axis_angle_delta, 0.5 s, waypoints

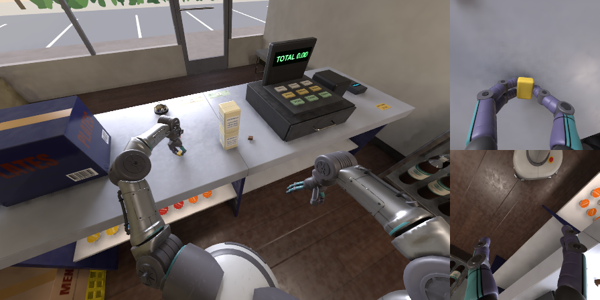R 330 -130 99, 0 0 -100, 0 100 0, 83, tips 0 -50 96, 8 49 97, -8 49 97. L 371 391 19, -1 0 -100, 3 -100 0, 15, tips 0 13 95, 8 -13 96, -8 -13 96. Camera 51 30 562, 59 25 -77, 39 -92 0

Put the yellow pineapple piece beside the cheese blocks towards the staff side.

right position: 0.0 0.0 0.0
left position: 0.0 0.0 2.0; gripper: 0.0; thumb: 0.0 -1.3 -0.6; index: 0.0 1.2 -0.4; middle: 0.0 1.1 -0.4
